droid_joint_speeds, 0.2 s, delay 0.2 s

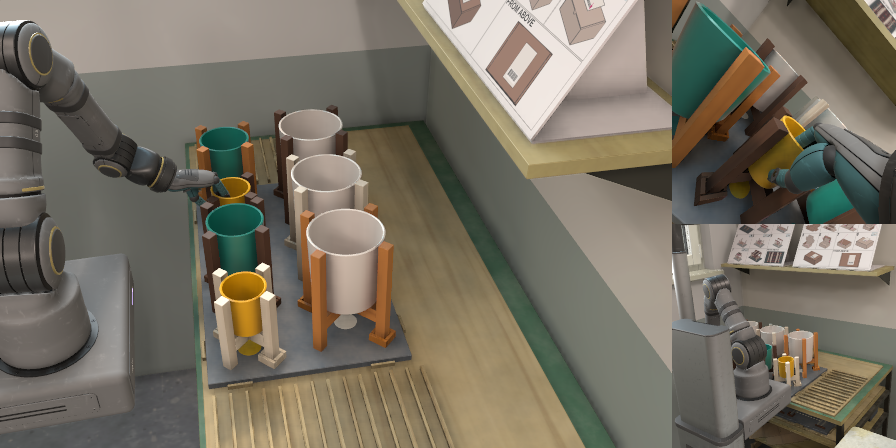R joints -83 29 -14 123 -83 45 146, 333 324 118, 31 1 -95, 95 -4 30, 0, tips 14 31 104, 21 43 106, 6 45 105. Torso joints 588. Base. Camera 308 -850 929, 17 79 -59, 98 -22 -1

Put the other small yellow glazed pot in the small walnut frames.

[0.00, 0.01, 0.00, 0.00, -0.01, 0.00, 0.01, 0.98, -0.010, -0.038, 0.012, 0.007, 0.025, 0.008, 0.005, 0.025, 0.010, 0.000, 0.000, 0.000, 0.00]
